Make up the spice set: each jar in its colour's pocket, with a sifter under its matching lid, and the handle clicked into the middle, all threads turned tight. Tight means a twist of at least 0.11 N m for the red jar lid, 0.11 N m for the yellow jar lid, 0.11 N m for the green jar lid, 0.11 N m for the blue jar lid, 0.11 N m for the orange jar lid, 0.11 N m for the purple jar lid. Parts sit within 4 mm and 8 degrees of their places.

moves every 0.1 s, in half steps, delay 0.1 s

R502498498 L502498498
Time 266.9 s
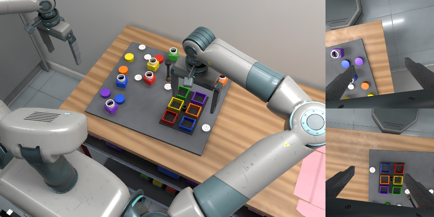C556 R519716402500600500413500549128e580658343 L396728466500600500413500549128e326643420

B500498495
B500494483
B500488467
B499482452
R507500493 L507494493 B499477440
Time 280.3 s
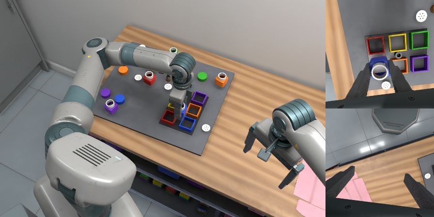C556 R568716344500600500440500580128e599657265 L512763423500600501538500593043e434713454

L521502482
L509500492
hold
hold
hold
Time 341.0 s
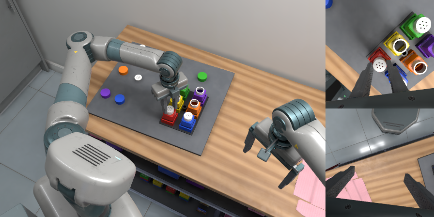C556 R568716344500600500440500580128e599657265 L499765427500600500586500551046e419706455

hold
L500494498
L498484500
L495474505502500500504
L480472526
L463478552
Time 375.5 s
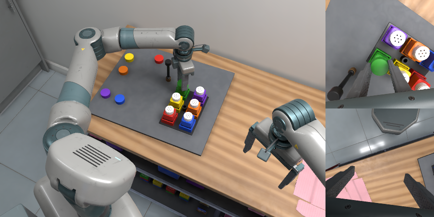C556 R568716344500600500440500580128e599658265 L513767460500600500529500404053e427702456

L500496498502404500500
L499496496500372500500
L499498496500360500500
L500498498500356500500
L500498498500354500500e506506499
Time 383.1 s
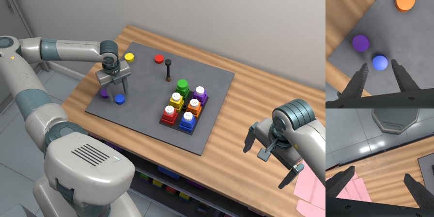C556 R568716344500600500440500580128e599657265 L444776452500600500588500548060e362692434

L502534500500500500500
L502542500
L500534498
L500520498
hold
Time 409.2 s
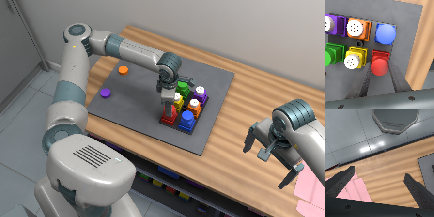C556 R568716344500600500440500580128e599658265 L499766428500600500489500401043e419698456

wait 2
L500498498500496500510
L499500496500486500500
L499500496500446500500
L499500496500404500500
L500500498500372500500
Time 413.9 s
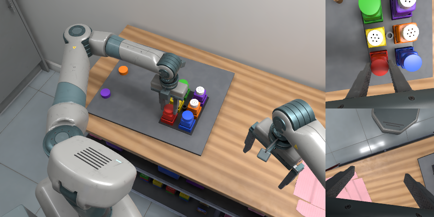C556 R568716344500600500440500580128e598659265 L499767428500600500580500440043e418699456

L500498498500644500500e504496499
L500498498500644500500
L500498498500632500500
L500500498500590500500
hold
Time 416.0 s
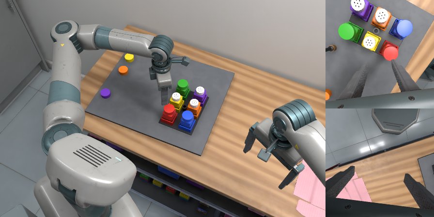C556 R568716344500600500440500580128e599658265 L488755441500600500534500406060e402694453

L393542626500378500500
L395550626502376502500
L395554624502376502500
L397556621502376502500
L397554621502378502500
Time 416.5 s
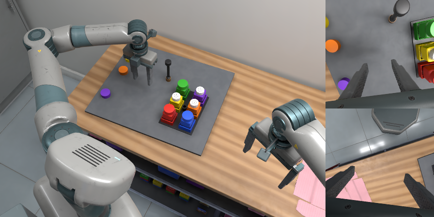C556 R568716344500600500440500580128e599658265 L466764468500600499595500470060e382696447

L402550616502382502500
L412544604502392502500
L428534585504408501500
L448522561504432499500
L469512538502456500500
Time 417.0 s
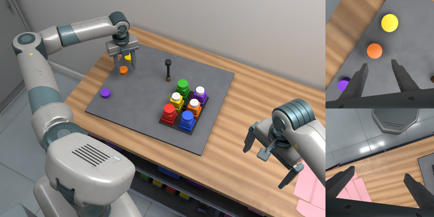C556 R567716344500600500440500580128e599658265 L447775491500600499588500548060e377697444

L485504519502478500500
hold
hold
hold
L499498496
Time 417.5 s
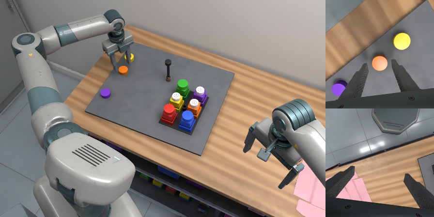C556 R568716344500600500440500580128e599658265 L445776494500600500580500560060e376697444

hold
L499504496
L502520498
L502536498
L502540498
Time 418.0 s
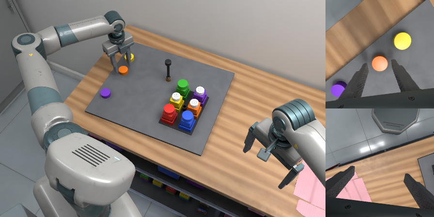C556 R567716344500600500440500580128e599658265 L445778494500600500580500559060e376697444

L500530498
L499516496
hold
hold
L500498498500500500478
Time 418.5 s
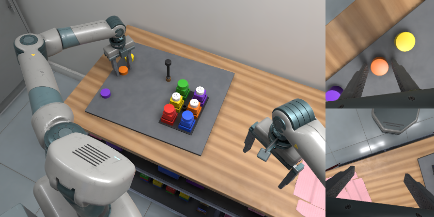C556 R567716344500600500440500580128e599658265 L445783494500600500580500559060e377698444

L500498498
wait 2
L499494496
L499480496
L507462493500494500500
L523438481500480500500
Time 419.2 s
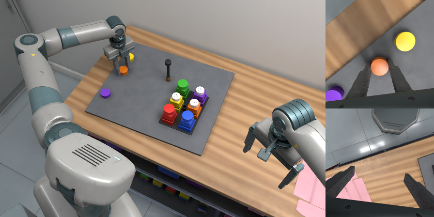C556 R568716344500600500440500580128e599658265 L445783494500600500580500559043e377698444

L544424465500462500500
L569420446500434500500
L587428435500412500500
L593440430500398500500
L593452430500392500500
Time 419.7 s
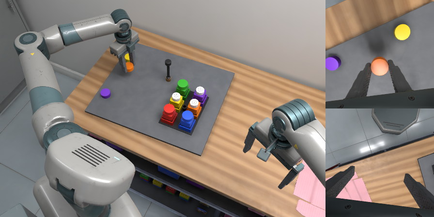C556 R567716344500600500440500580128e599658265 L455769487500600500557499582043e380697445

L591462430498390500500e562498527
L593466430498390500500
L593470430500390500500
L592474428500390500500
L593478430500388500500
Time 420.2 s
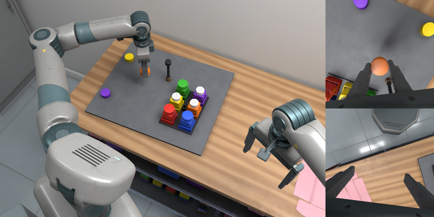C556 R567716344500600500440500580128e599658265 L475761472500600500481500598043e392697450

L593482430500388498500
L594486427500388498500
L594490427500388498500e595500517
L596492425500388500500
L596494427500386500500
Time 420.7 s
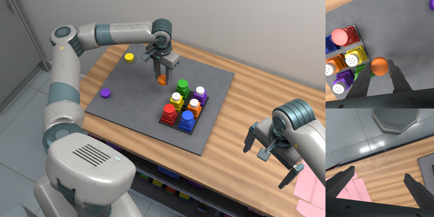C556 R567716344500600500440500580128e599658265 L496758456500600500411500546043e414698455

L598498425500384500500
L598504425500382498500
L593508430502388498500
L580510438502402498500
L560508452500424498500e570508493
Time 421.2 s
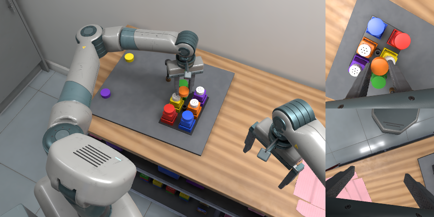C556 R568716344500600500440500580128e599658265 L517758441499600500406500465043e436700456

L540506466500446498500e546500495
L523504479500468500500e530498496
L510502490e520504496
Le510504498
hold
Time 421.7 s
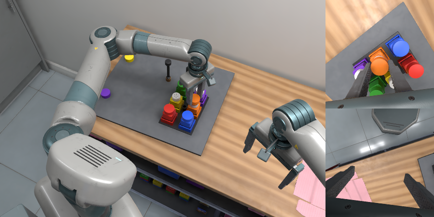C556 R568716344500600500440500580128e599657265 L524760435500600500422500438043e442700455

hold
hold
hold
hold
L498504498
L498512498
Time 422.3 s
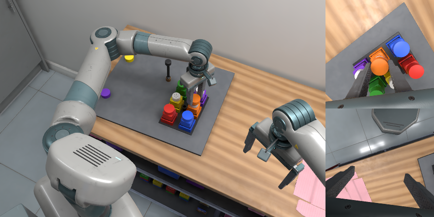C556 R568716344500600500440500580128e599658265 L524760435500600500422500438043e442701455

L498520498
L498524498
hold
L500508498
hold
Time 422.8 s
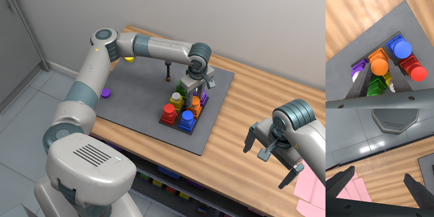C556 R568716344500600500440500580128e599658265 L524764436499600500422500438043e442703455

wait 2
L500504498
L500510498500506498500
L500510498500546498500
L498506498500592500500
L497502496500628500500e506498499
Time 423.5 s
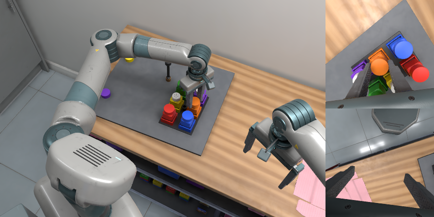C556 R568716344500600500440500580128e599658265 L524766436500600500418500443043e441704455

L497500496500642500500
L497500496500644500500
L498500498500646500500e504496499
L498500498500646502500
L498500498500646502500
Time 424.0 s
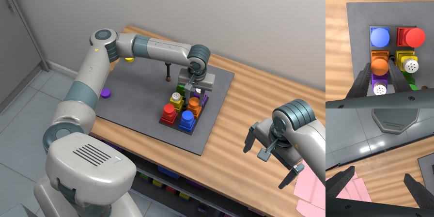C556 R568716344500600500440500580128e599657265 L524766436501600500407501537043e441703455

L500500498500644500500e504492501
L500500498500644500500
L498500498500646500500
L498500498500646500500
L498500498500646500500
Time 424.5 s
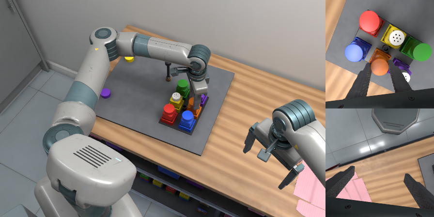C556 R568716344500600500440500580128e599658265 L524766435500600500499500600043e441701455

L498500498500646500500e506496499
L500500498502646500500
L500500498502646500500
L500500498500644500500
L500500500500644500500e506498499
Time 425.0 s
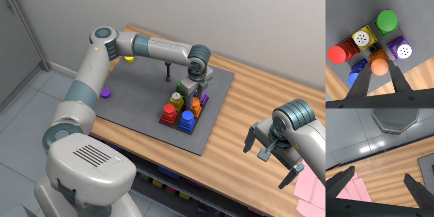C556 R568716344500600500440500580128e599658265 L524766435500600500581500558043e441701455

L500500500500646500500
L500500498500646500500
L500500498500646500500e504496499
L500500498500646500500
L500500498500646500500
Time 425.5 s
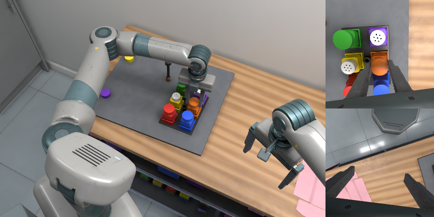C556 R568716344500600500440500580128e599657265 L524766435500600500585500448043e441700455

L500500498500646498500
L500500498500642498500e502496502
L500500498500606500500
L500500498500560500500
hold
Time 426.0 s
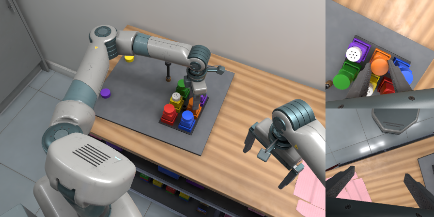C556 R567717344500600500440500580128e599658265 L524766435500600500506500400043e441699455

hold
hold
L500500498500500500500
hold
hold
L500500498500496500510
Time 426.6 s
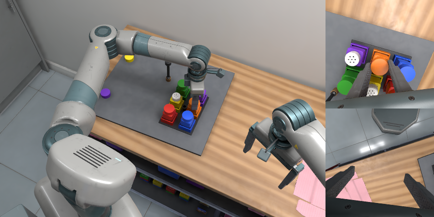C556 R568716344500600500440500580128e599658265 L524766435500600500500500400043e441699455

L500500498500486500500
L500498498500448500500
L500496498500404500500
L500496498502372500500
L500498498502358500500e504500499
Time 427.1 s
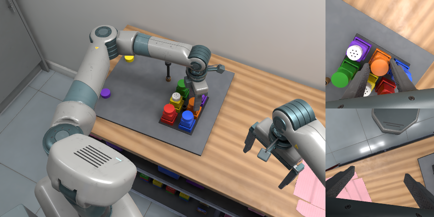C556 R568716344500600500440500580128e599658265 L524766435500600500544500410053e441700455

L500498498502356500500
L500498498500354500500
L498498498500354500500
L498498498500354500500
L500498498500356500500e502504500
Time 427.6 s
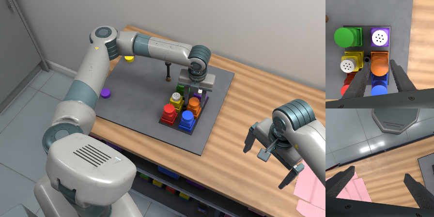C556 R568716344500600500440500580128e599658265 L524766436500600500600500495053e441701455

L500498498500356500500
L500496498502356500500
L500496498502354500500
L499498496500354500500e504502499
L499498496500354500500
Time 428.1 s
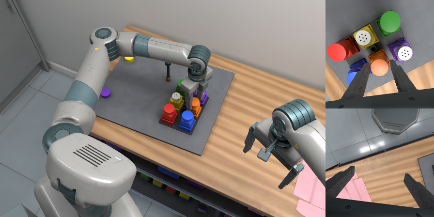C556 R568716344500600500440500580128e599658265 L524766436500600500562500578053e441701455

L498498498500354500500
L498498498500354500500
L500498498500354500500
L500498498500356500500e506504499
L500498498500356500500
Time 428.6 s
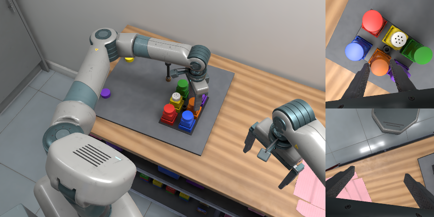C556 R568716344500600500440500580128e599657265 L524766436500600500451500587053e441703455

L500496498500356500500
L498496498500364500500
L500498498500406500500
L500498498500452500485
L500500498500488500500
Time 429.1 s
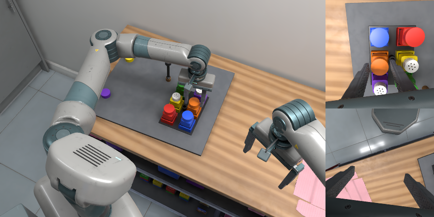C556 R568716344500600500440500580128e599657265 L524766436500600500403500524051e441704455

L500498498500514500500e504496499
L498498498500556500500
L497498496500600500500
L497500496500630500500
L500498498500642500500e502492502
